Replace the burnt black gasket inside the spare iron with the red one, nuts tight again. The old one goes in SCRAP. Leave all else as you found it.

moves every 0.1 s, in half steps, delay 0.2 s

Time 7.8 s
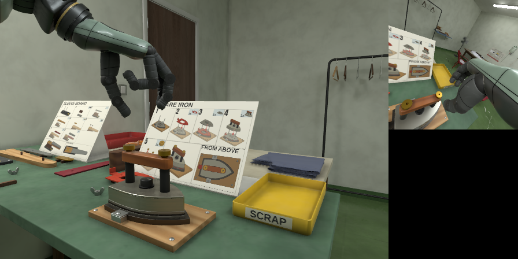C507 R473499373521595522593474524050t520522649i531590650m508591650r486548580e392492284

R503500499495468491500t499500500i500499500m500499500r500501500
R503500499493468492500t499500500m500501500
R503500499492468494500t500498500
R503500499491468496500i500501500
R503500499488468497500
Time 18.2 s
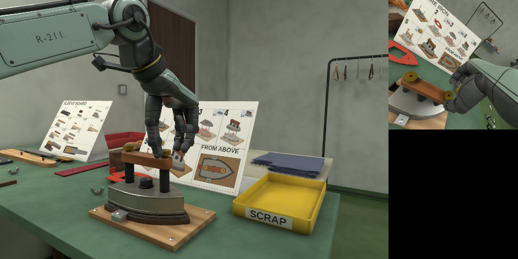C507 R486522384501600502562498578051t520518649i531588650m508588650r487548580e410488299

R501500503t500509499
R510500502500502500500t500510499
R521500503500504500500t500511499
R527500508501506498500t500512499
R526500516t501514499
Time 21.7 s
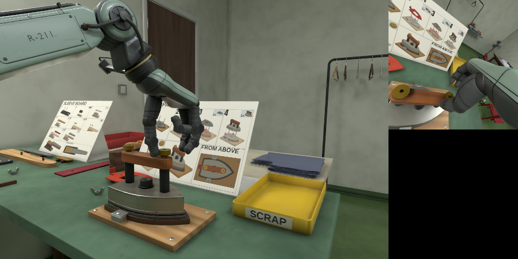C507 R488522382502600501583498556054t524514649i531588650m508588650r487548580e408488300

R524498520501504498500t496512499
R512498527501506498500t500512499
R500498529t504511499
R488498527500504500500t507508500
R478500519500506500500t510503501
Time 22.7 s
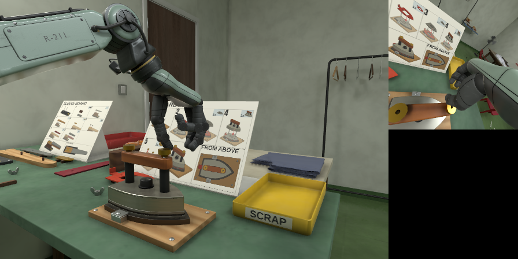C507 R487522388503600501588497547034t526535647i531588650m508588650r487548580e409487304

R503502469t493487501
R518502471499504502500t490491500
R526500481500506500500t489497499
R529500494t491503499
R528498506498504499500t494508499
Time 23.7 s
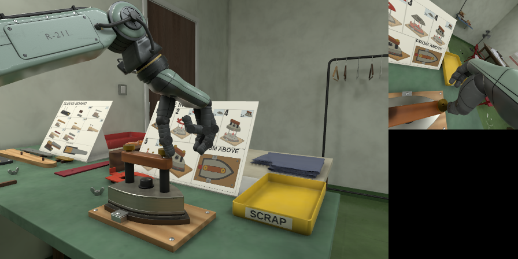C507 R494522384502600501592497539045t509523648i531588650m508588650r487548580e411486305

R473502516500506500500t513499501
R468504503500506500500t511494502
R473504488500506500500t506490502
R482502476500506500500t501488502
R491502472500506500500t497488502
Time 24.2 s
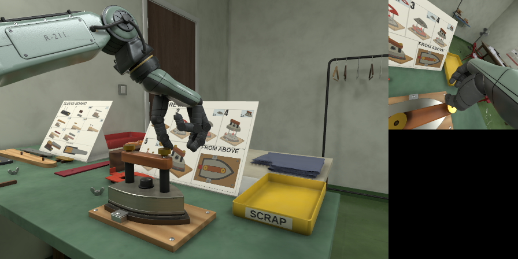C507 R488522387503600501594497534035t527533648i531588650m508588650r487548580e409487305

R501502470t493489501
R513502471498504499500t490492500
R522502477498506499500t489498499
R529500489500506500500t489504499
R530498501500504500500t492509499
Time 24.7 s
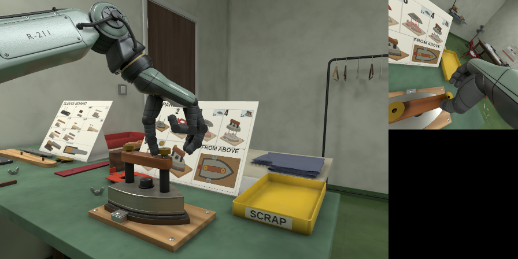C507 R488522380503600501596497529055t523513649i531588650m508588650r487548580e407488302

R527498512500504500500t496512499
R519498522500504500500t501513500
R507498527500506500500t505512500
R494498528500506500500t508509500
R482500525500506500500t510504500
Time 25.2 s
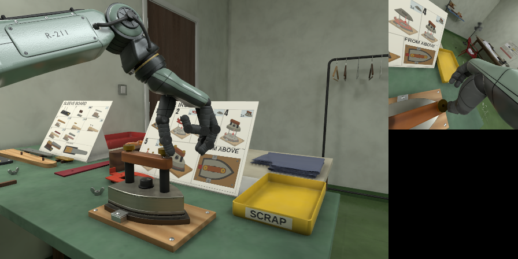C507 R494522383502600500597498525043t510526648i531588650m508588650r487548580e411486307

R475502517501506498500t511498501
R471502506t509492502
R470502493500504500500t506489502
R467504485499506502500t502487502
R459504484499506502500t497486502
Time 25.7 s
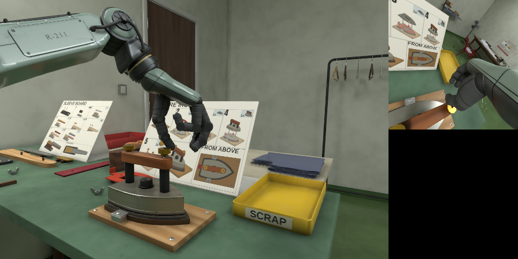C507 R489521386503600501598497521034t526535647i531588650m508588650r487548580e409486307

R464502482499506502500t495488502
R482500481498504504500t495497500
R498500486498502504500t496502500
R501502492498502504500
Rt499503500
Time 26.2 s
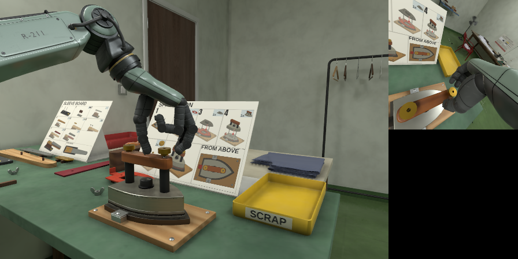C507 R482522381501600500599499516047t521521649i531588650m508588650r487548580e405488304

hold
hold
hold
R500498500500532500500t500505500i500497501m500496500
R500498500500562500500t500506500i500496501m500495500
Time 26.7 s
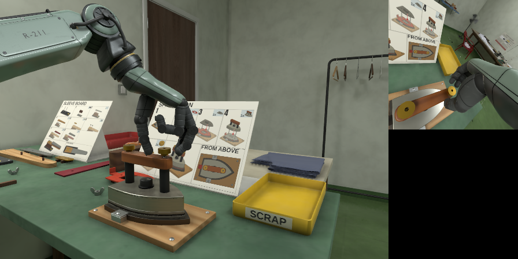C507 R482522381500600500599500515045t520524649i531588650m508588650r487548580e406488304

R501498503500572500500t500506500i500495500m500495500
R501500503500578500500t500506500i500493500m500495500
R499502502500580500500t500505500i500493500m500495500
R499500502498558499500t500505500i500493500m500495500
R500498500498524499500t499505500i500493500m500495500
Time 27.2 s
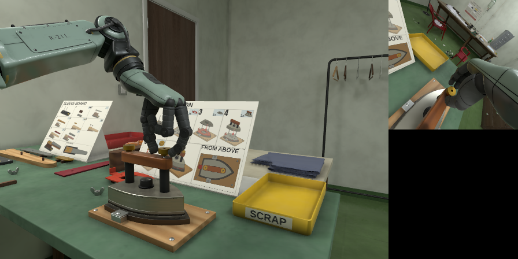C507 R482522381500600501586500449028t520533649i531580651m508580650r487548580e411482319

Rt499505500i500493500m500495500
Rt500501499i500498499m500495499
Rm500494500
Rt500508498i499493498m500498499
Rt501516497i498489498m500496498r500500497
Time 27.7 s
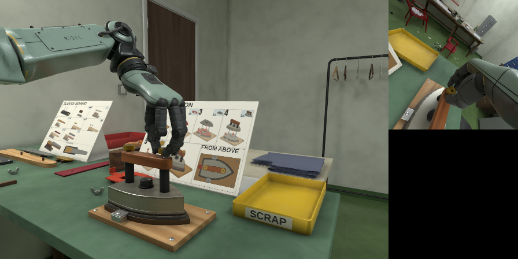C507 R482522381501600500580500440021t519534649i532575650m508574650r487548580e413480322

Rt501518496i498489498m500495497r500500496
R500500500500474500500
R500500500499440502500r500500496
R500500500500422500500t503517495i498489496m499494497
R500502500502420501500t503519495i498488496m499493497r500500497
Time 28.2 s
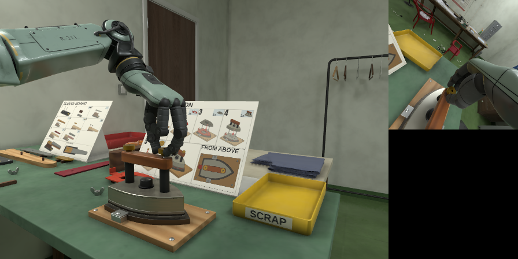C507 R482522381500600500591500460018t519537649i531574651m508573650r487548575e410483317

R500500500502424501500t503521494i498487496m499492497r500501497
R500500500501428498500i497486496m500492497r500501497
R500500500501432498500t502521493r500501497
R501500498503434499500r500501497
R501500498502436501500
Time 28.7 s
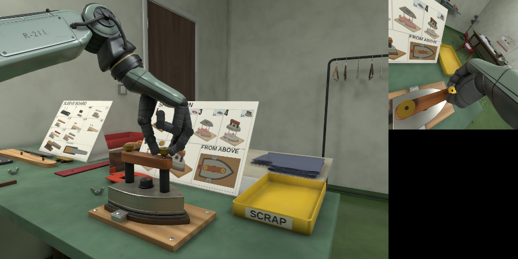C507 R482522381500600499595500530016t520537649i531573651m507573650r487549570e405488302

R500500500502436501500
R500500500502438501500r499502499
R500500500500438500500
R500500500500436500500
R500500500500436500500
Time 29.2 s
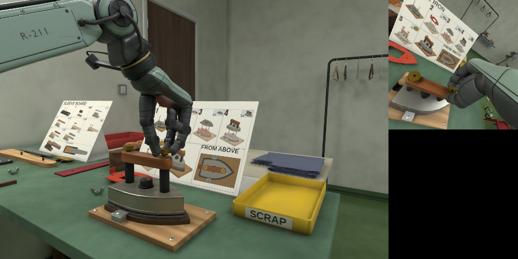C507 R482522381500600500560500580016t520537649i531573651m507573650r486552567e408489297

R500500500500434500500
R500500500499430502500
R500500500499428502500
R500500500500424500500
R500500500500420500500t500520494
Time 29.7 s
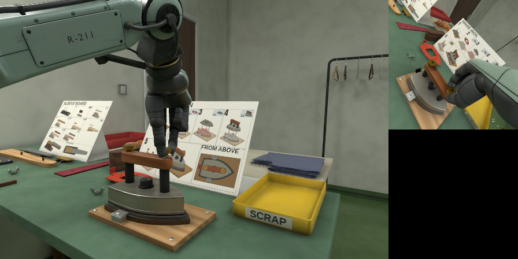C507 R482522381500600500498500600016t520538649i531574651m507573650r486552567e420485302

R500500500499416502500
R500500500499414502500
R499498502500416500500
R499496502498444499500
R500492500498480499500
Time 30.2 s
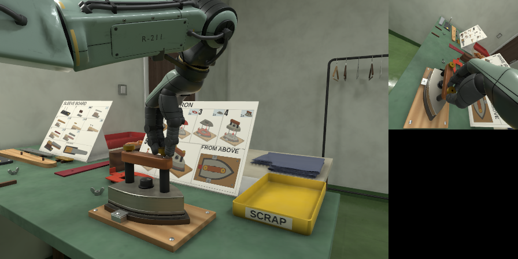C507 R482522381500600501426499567016t520537649i531573651m507573650r486552567e438472314

hold
R500492500
hold
hold
R500496500t500513496i499492497m500496498
R500500500t500502500i500499500m500499500
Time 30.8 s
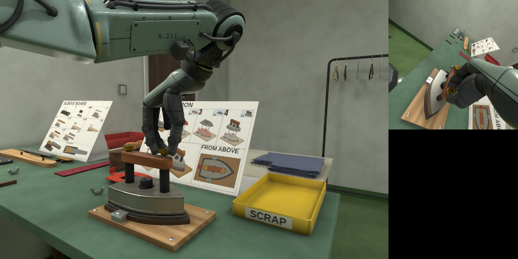C507 R483521381500600500420500560017t520537649i531573651m508573650r486552567e440471316

R500502500t500499500i500501500m500501500
R498502499500506500500
R498502499500536500500t500499500i499500500m500501500
R500502500500568500500i499501500m500501500
R499500497500582500500t500497500i499504500m500504500
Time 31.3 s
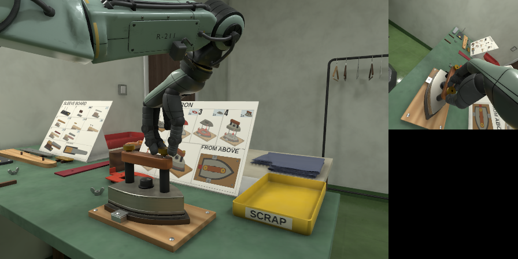C507 R483522381500600500428500570021t520535649i532575651m507574650r486552567e438473314

R497500497500586500500t500494499i499509499m500507500r500498505
R498502499502584501500t500492499i500510498m500510499r500499506
R497502501503580499500t500496500i500505499m501506500r501499506
R500502500501576498500t500499500r501499506
R500500500501570498500i500499500r500498505
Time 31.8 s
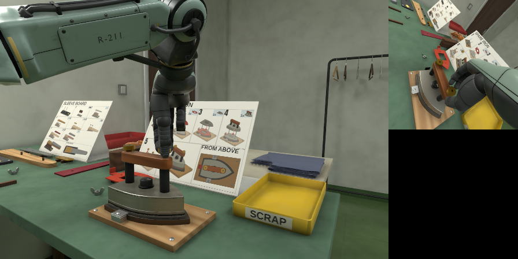C507 R482522381499600500499500600038t519527649i531585650m508584650r486551573e420485302

R498500499501566498500r500498505
R498502499498566499500
R500502500498564499500
R500500500501564498500
R500500500499564497500
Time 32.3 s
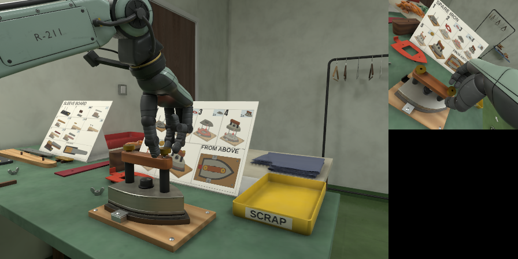C507 R482522381499600500560500580037t519528649i531584650m508584650r487548580e408489297

R500502500498564499500
R499500502498564499500
R499500502498564499500
R499500502498562499500
R500502500498540499500
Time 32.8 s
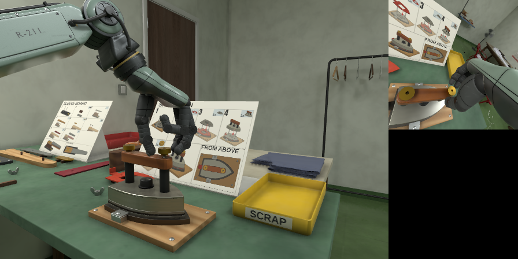C507 R482522381500600501596500530037t519528649i531584650m508584650r487548580e405488301

R500500500498514499500
hold
hold
R500500500500532500500t500502500i500499500m500498500
R499498502500564500500t500505500i500495500m500495500
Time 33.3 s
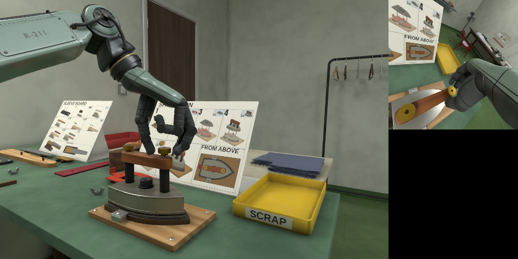C507 R482522381500600500599500512037t519528649i531584650m508584650r487548580e406488304

R500498504500574500500t500505500m500494500
R501502503500580500500t500505500i500495500m500494500
R500502500497580501500t500505500i500495500m500494500
R501498498497552501500t500504500i500495500m500494500
Rt500504500i500495500m500494500
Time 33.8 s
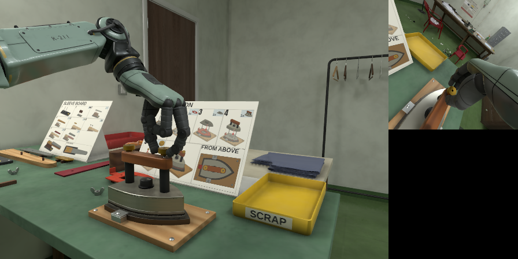C507 R482522381500600501583500445023t520535649i531578650m508577650r487548580e412481320

Rt500501500i500499500m500498499
R498500499500496500500t501508498i499497499m499496498r500500499
R500500500500468500500t501516495i499494497m499494496r500500496
R500500500500434500500t502520494i498491497m499491496
R499500497500420500500r500500496
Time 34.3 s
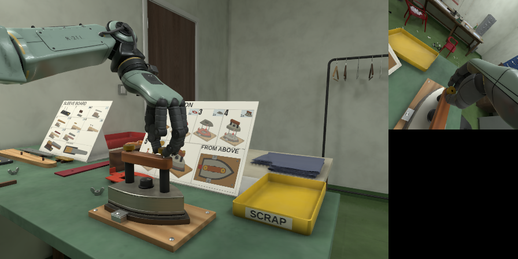C507 R482522381500600500585500447018t520537649i531575650m508574650r487548578e412481320

R501498498500422500500i499491498m500491497r500500497
R501498498501424498500t500518494r500500497
R500498500503428499500t499518494r500501497
R500498500502434501500r500501497
R500500500502434501500
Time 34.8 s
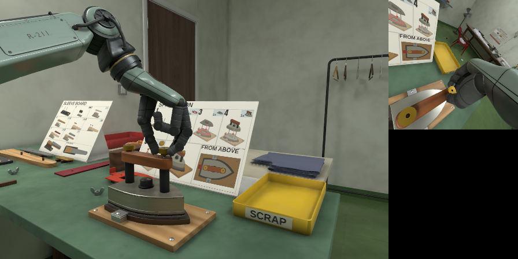C507 R482522381500600499598500519017t521538648i531574650m508573650r487548573e405488303

R500498500503436499500t499518494r500501497
R500498500503436499500
R502498501500436500500
R500498500500438500500r500501498
R500498500500438500500
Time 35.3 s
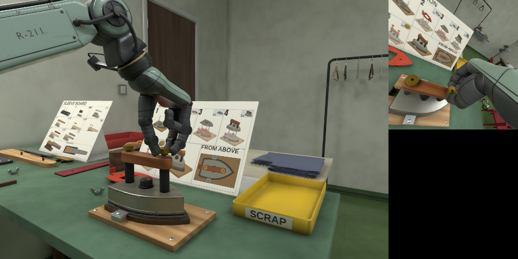C507 R482522381500600500568500573017t520538648i531574650m508573650r487550569e406489297

R500498500500436500500
R500498500501434503500
R500498500499432502500
R502498501500430500500
R500500500500426500500
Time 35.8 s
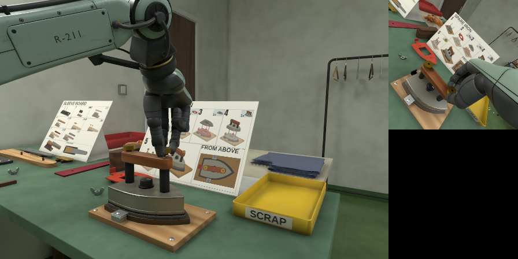C507 R482522381501600500512500599017t520538648i531574650m508573650r486551567e417486300

R500500500499420502500
R502500501499416502500
R502500501497416501500
R500500500497418501500
R499496502499442502500
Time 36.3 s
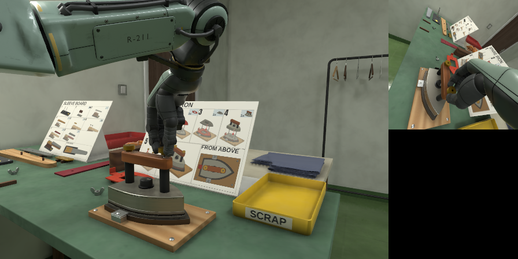C507 R483522381501600501439500579017t519538648i531574650m508573650r486551567e435476311

R499492502497476501500
R498492499
hold
hold
hold
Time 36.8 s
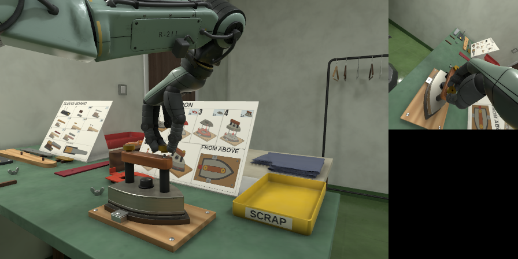C507 R482520381500600500420500560017t519538648i531574650m508573650r486551567e440470317

R503494503500504500500
R505486509500510500500
R511492518500518500500
R516504527500526500500
R521512536500532500500
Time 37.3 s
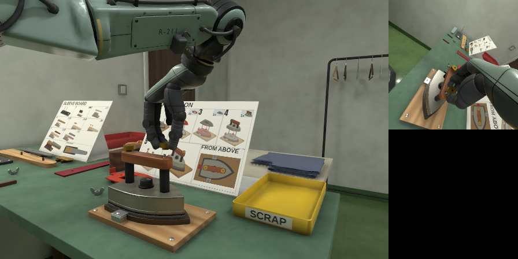C507 R484519383500600500425500566016t519538648i532574650m508573650r486551567e441470317

R524516539501534498500
R525518538501536498500
R523518537503536499500
R523518537503536499500
R523520537501538498500
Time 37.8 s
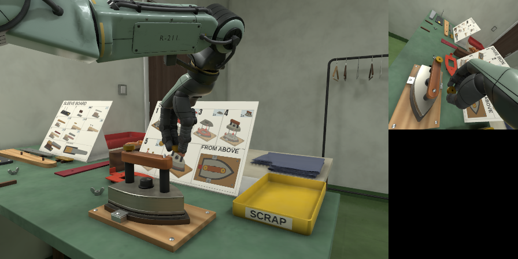C507 R490524393499600500450500587016t519538648i532574650m508573650r486551567e441469318

R524524535501538498500t501517495i497491497r500501500
R522528534501536498500
R518532532501536498500
R517534530501538498500
R515538525501538498500
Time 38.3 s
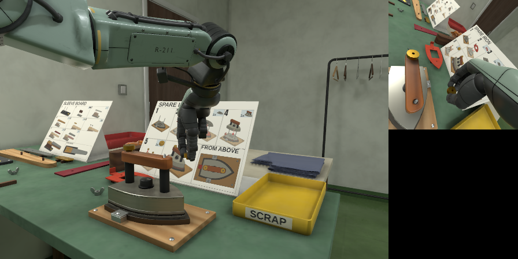C507 R496531403499600499484500599017t519538648i531574650m508573650r486552567e440469320

R514540522502536496500
R513542519502536496500
R510544516501536498500
R508546512501536498500
R507548510501536498500
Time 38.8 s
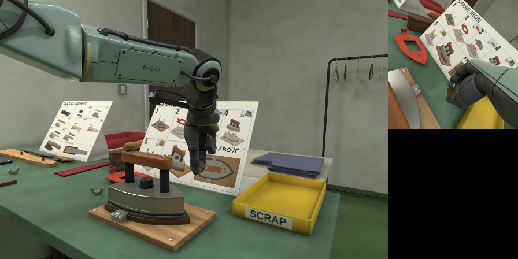C507 R500542409499600500519501598017t519538648i531574650m508573650r486552567e436470322

R504548506501536498500
R500546504501536498500
R499538502501530498500
R500530500500522496500
R500528500
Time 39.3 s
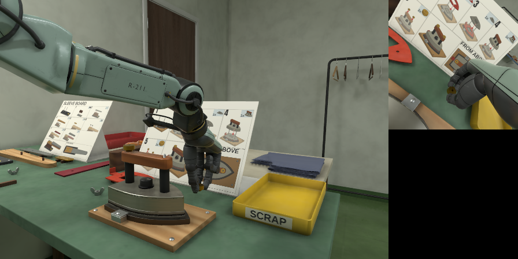C507 R501555411499600500550500587017t519538648i531574650m508573650r486552567e433471324

R500526500
R502512501500500500500t501515496m500492497
R500504500t501514496i499492497m501493497
Rt501512497i499493498m501494498
hold
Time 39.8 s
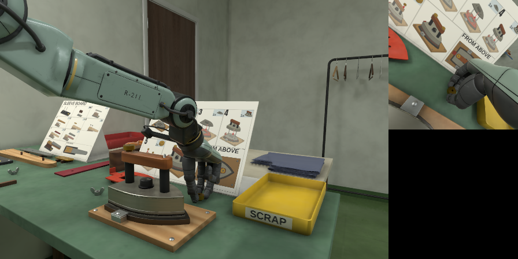C507 R501560411500600500554500584017t519537648i531574650m508573650r486552567e434470326

Rt501509498i499495499m500495498
R500502500t500503499i499498499m500498499
Rt500500499i500500499m499500500
Rt500499500i500501500m500501500
R498500499i500501500m500501500
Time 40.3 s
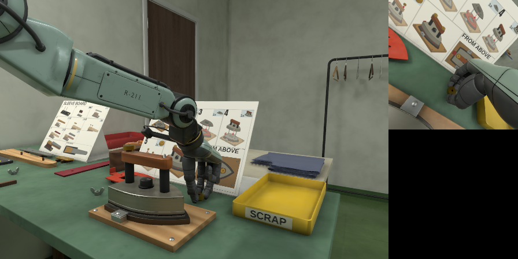C507 R501560411500600500554500584019t519536648i531574650m508574650r486552567e434470326

Rt500499500i500501500m500502500
R500498500t500498500i499503500m500504500
R500482500t500493500i499507500m500509500r500499503
R500464500502502501500t501491500i499510500m500511500r500497507
R499448497505506498500t501491500i500510500m500510500r500497508
